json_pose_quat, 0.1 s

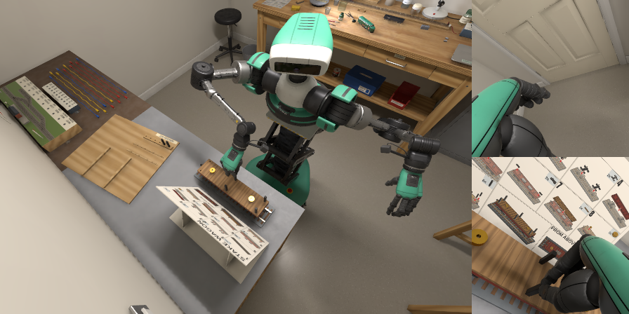R 503 6 979, 1 0 -100, 100 1 1, 0, tips 15 40 124, 17 51 126, 6 44 71, -10 40 63, -21 39 57. L 240 539 1029, 0 0 -100, -90 -43 0, 96, tips 15 12 123, 21 -106 124, 4 -106 125, -13 -107 122, -28 -104 102. Base. Camera 824 348 1826, -39 -39 -84, -65 76 -5
{"right": {"position": [0.503, 0.006, 0.979], "rotation": [0.002, 0.704, 0.710, 0.003], "gripper": 0.000, "thumb": [0.015, 0.040, 0.124], "index": [0.017, 0.051, 0.126], "middle": [0.006, 0.044, 0.071], "ring": [-0.010, 0.040, 0.063], "little": [-0.021, 0.039, 0.057]}, "left": {"position": [0.240, 0.539, 1.029], "rotation": [0.002, 0.846, -0.533, -0.001], "gripper": 0.096, "thumb": [0.015, 0.012, 0.123], "index": [0.021, -0.106, 0.124], "middle": [0.004, -0.106, 0.125], "ring": [-0.013, -0.107, 0.122], "little": [-0.028, -0.104, 0.102]}, "base": [0.000, 0.000, 0.000]}

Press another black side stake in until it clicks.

{"right": {"position": [0.503, 0.005, 0.967], "rotation": [0.002, 0.704, 0.710, 0.001], "gripper": 0.001, "thumb": [0.016, 0.051, 0.120], "index": [0.018, 0.040, 0.122], "middle": [0.007, 0.044, 0.069], "ring": [-0.010, 0.041, 0.062], "little": [-0.021, 0.040, 0.055]}}
